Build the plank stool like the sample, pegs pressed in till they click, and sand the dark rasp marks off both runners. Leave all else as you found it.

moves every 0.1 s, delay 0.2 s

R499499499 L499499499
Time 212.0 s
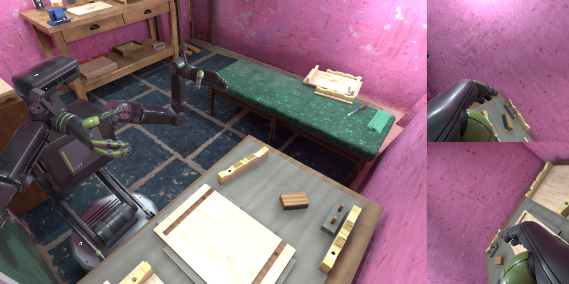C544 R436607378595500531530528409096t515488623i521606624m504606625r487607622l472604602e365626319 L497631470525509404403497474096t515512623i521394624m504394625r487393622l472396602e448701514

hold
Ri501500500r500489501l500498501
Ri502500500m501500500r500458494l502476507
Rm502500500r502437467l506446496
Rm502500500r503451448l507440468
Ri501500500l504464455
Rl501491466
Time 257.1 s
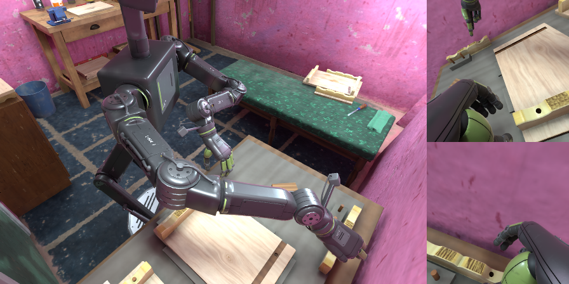C544 R585664327527591531575500434061t515508625i524585625m506585626r490540566l479539560e477607334 L497667390489598484420500560041t515481625i521426626m504426625r488425622l473423609e518641479

R498531496t500504500i500495500m500495500
R498529497t500504500i500495500m500494500
R499524500t500504500i500495500m500494500
R499519502t500504500i500495500m500494500
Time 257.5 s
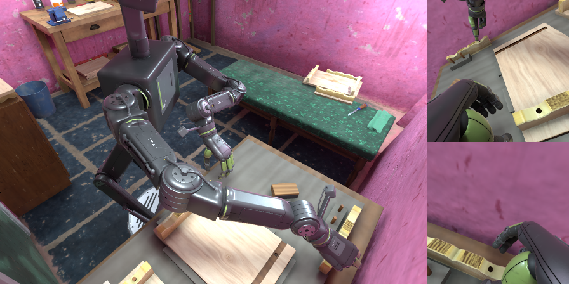C544 R584674325527591531575500434048t515514625i524578625m506578626r490540566l479539560e478612335 L498667390489598484420500560041t515481625i521426626m504426625r488425622l473423609e518641479

R500516503t500504500i500495500m500494500
R500514502t500504500i500495500m500494500
R500508502t500505500i500495500m500494500
Rt500505500i500495500m500494500
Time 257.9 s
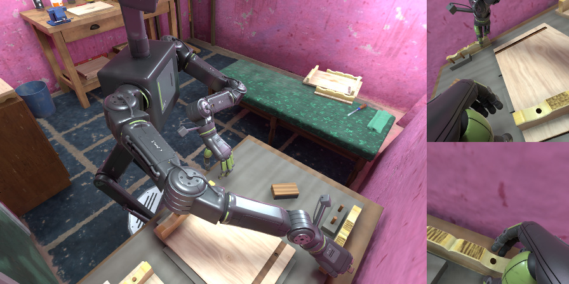C544 R585683325527591531575500434036t515519625i524571625m506570626r490540565l479539560e480617337 L497667390489598484420500560041t515481625i521426626m504426625r488425622l473423609e518641479

Rt500505500i500495500m500494500
Rt500505500i500495500m500494500
Rt500503500i500495500m500494500
Rt499500499i500495500m500499499
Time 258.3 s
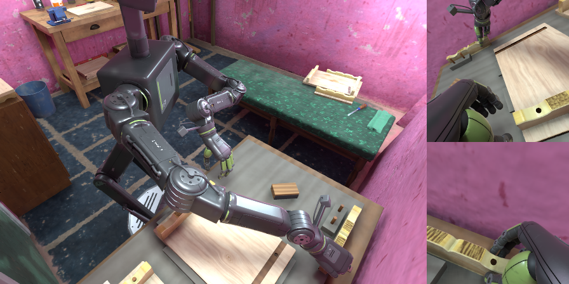C544 R585683324527591530575499434023t516525625i524564625m506562626r490540564l479539560e481618338 L497667390489598484420500560041t515481625i521426626m504426625r488425622l473423609e518641479

Ri500497500
R497505503t501514497i499496498m500493497r500501501l500500499
Rt502525493i498491496m499488495r500501499l501500497
Rt503532489i498487495m499484493r500500497
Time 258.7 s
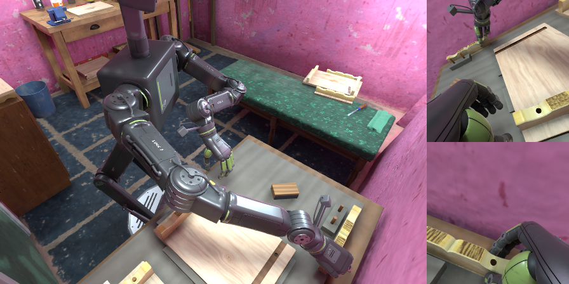C544 R585683324527592530575499434022t515524624i524561626m506562625r490539564l479539560e481618338 L497667390489598484420500560041t515481625i521426626m504426625r488425622l473423609e518641479

Rr500500497l501501497
Rr500500497
R497501503m499486494l500500498 L500498503500501499500t500505500i500495500m500495500r500495500l500495500
R497486503r500501497l500500498 L502492510500507496500t500511500i500489500m500489500r500489500l500492500e511483510
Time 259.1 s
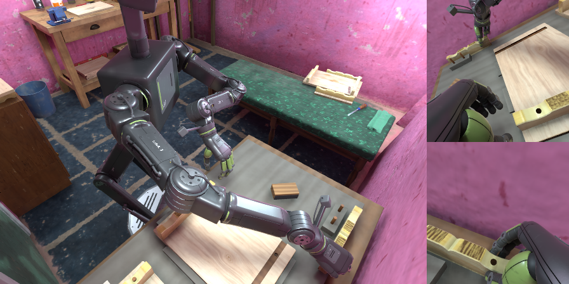C544 R585684324527591530575499434019t516526624i524560625m506560625r490541561l479540556e481618338 L497667390489598484420500560041t515481625i521426626m504426625r488425622l473423609e518641479

R498468503 L504486519501513492500e518473520
R498453503i497487495r500501498l500501498 L505482524501516490500e517475525
R496451507499499499500e493474493 L505483525501516491500l500497500e512483526
R492454517496494499500r499501498l500501498 L505483524501516491500l500497500e511483528
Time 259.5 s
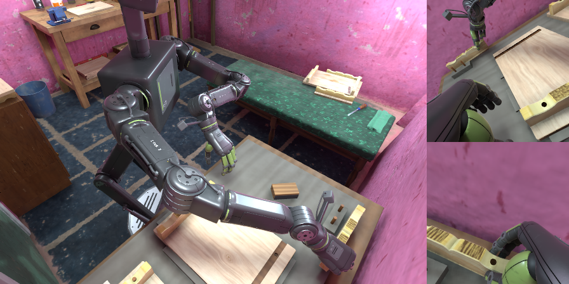C544 R585676325527591530575500434019t516526624i524561625m505560626r490542558l479540554e479615336 L499664395495599486428506569060t515491625i521416626m504415625r488415622l473415609e523635483

R489458529493489499500 L505483523501517490500
R486470536490486500500 L505483523502517490500
R485479540489485499500 L506483524502516490500e505489530
R485484542489484499500 L506484524501516491500e502492531
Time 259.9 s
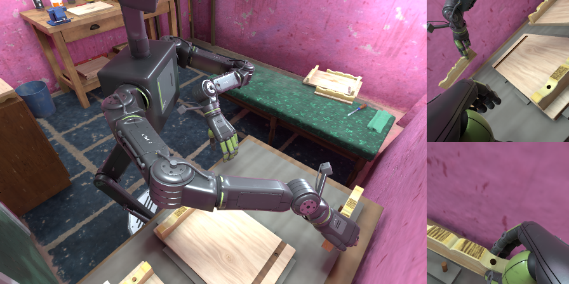C544 R581657335523594524583493445019t516526624i523561625m505560625r490543556l478541551e473602331 L503656406508599488452515586062t515492625i521415626m504415625r488414622l473412609e529625498

R484484542489484499500 L506484524501516491500
R484484542489484499500t501530489l500501499 L506484525502516490500
R484484541490484499500 L505483524502516490500
R484484542489483499500 L505484524501517490500
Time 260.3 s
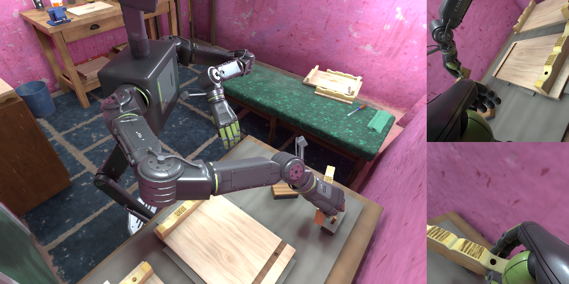C544 R575651352520597512593484468019t516526624i523561625m505560625r490543556l478541551e469597330 L507649416519597486476518595062t515492625i521415626m504415625r488414622l473412609e529620512

R484485542489484499500 L505484524501517491500
R485485542489484500500 L505484524501516491500
R485484542489484500500 L506484525502516490500
R484485541489484499500e506486507 L506484525502516490500
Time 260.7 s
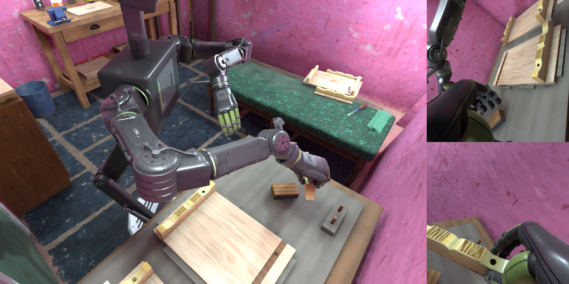C544 R569645369520598500598480495019t516526624i523561625m505560625r490543556l478542551e469593330 L510643426529594481503518598062t515492625i521415626m504415625r488414622l473412609e527614528

R483485542489484499500e507486508 L505484524501517490500
R483485541489484500500e509485510 L505484524501517490500
R484485541489484500500e510484512 L506484525502516491500
R484485541489484499500t500530489m500487494e511484514 L506484525502516491500
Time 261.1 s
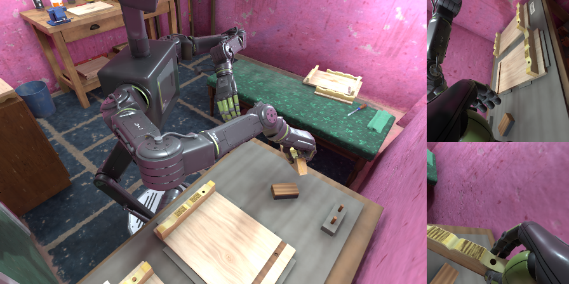C544 R563640384521597490596481518019t516526624i523561625m505560625r490543556l478542551e471589333 L513637435537590476526515595062t515492625i521415626m504415625r488414622l473412609e523609539

R483486541489484499500e511484515 L506484524501517490500
R483485541490484499500e512483517 L506484523501517490500
R483485541490484500500 L509486521502517490500
R484485540489484500500 L516494511502514491500
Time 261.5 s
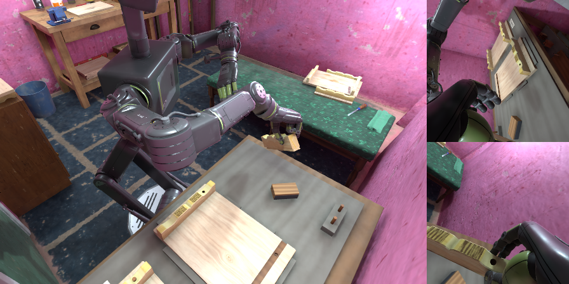C544 R557634401526594479589485543019t515526624i523561625m505560625r490543556l478542551e476582338 L516630445543584467550508586062t515492625i521415626m504415625r488414622l473412609e516606552

R484486539489484499500 L523503499501511494500
R484487537490485499500 L523508490501507497500
R485487533491486500500 L518509486
R487490526493489500500 L509506490e506499493
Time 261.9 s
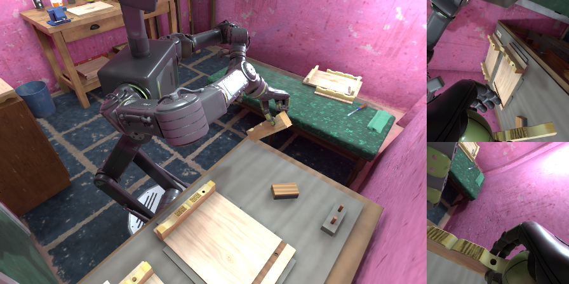C544 R550627420534589470574495567019t515526624i523561625m506560625r490543556l478542551e482572350 L526629447545580460566501575062t515492625i521415626m504415625r488414622l473412609e514609554

R490492519495492499500 Le502498497
R494495510
hold
L499499499
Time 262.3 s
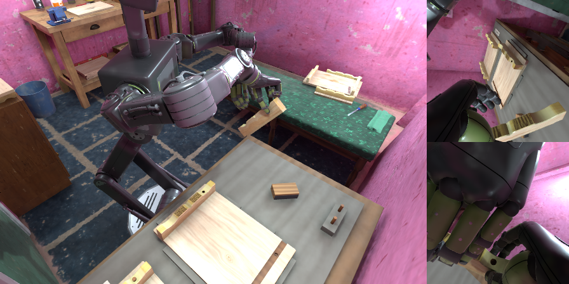C544 R546625428538586467565500576019t515526624i523561625m506560626r490543556l478542551e485568355 L528631444545580460566500575062t515492625i521415626m504415625r488414622l473412609e516609552

R499499498500500501500
R499499499
hold
hold
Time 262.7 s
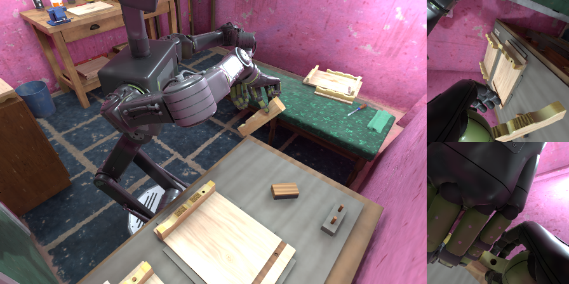C544 R547625428538586467565501576019t515526624i523561625m506560626r490543556l478542551e485568355 L528631444545580460566500575062t515492625i521415626m504415625r488414622l473412609e516609552

hold
R498498499
R498498498 L498498498
hold
R499499499 L499499499
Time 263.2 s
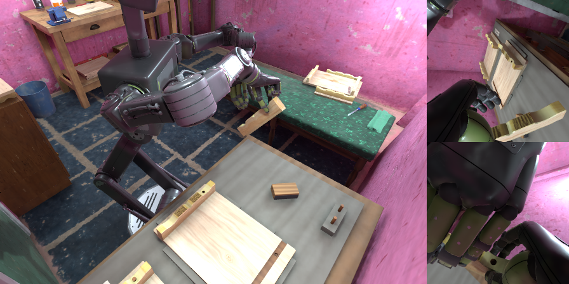C544 R547624428538586467565501576019t515526624i523561625m506560626r490543556l478542551e485568356 L528631444545580460566500575062t515492625i521415626m504415625r488414622l473412609e516609552

Rt500530489
hold
L502506496499501499500t500496500i500503500m500505500r500505500l500504500
L508518490498503497500
L511524486498504496500t500496500i500504500m500505500r500505500l500504500
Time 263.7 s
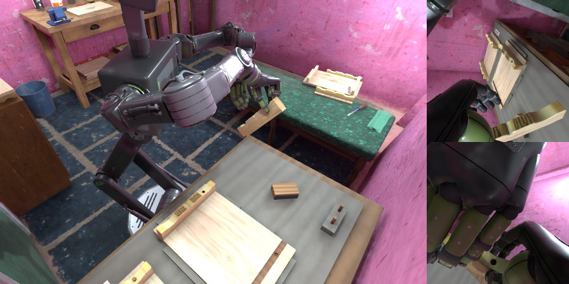C544 R547625428538586467565501576019t515526624i523561625m506560626r490543556l478542551e484568355 L528631444545580460566500575062t515492625i521415626m504415625r488414622l473412609e516609551

L511523486t500496500i500504500m500505500r500505500l500503500
L510518489t500496500i500504500m500505500r500505500l500504500
L509515491t500496500i500505500m500505500r500505500
L506511493t500496500i500506500m500505500r500505500l500503500
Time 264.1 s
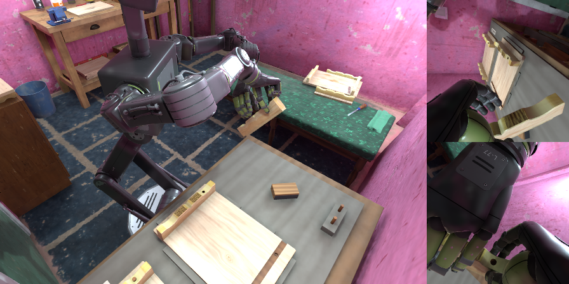C544 R547625428538586467565501576019t515526624i523561625m506560626r490543556l478542551e484568355 L533641438546577456569499572051t515487625i521420626m504422626r488422622l473418610e518616547

Lt500496500i500506500m500505500r500505500l500503500
L499500499t500495500i500507500m500505500r500505500l499503500
Lt500495500i500507500m500505500r500505500l499503500
Lt500495500i500507500m500505500r500505500l500504500
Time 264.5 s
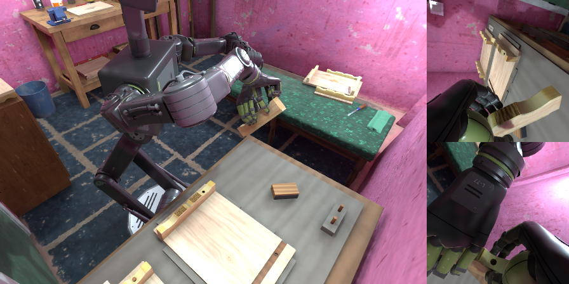C544 R547625428538586467565501576019t515526624i523561625m506560626r490543556l478542551e484568355 L536645436546577456569499572039t515482625i521427626m504429625r488428622l473423609e519617546

Lt500495500i500507500m500505500r500505500l500504500
Lt500495500i500507500m500505500r500505500l500504500
Lt500494500i500503500m500506500r500505500l500504500
Lt500494499i500501499m500506499r500505500l500505500
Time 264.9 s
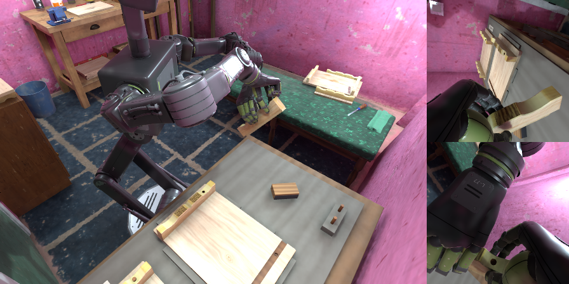C544 R547625428538586467565501576019t515526624i523561625m506560626r490543556l478542551e484568355 L536645436546577456569499572026t515476625i521436626m504435626r488435622l472427609e519617546

Li500506498m500501499r500501500l500511500
Lt501487496i500510497m500503498r500502499l500512500
Lt501480494i499513496m500505497r500504499
Lt502478493l501503499
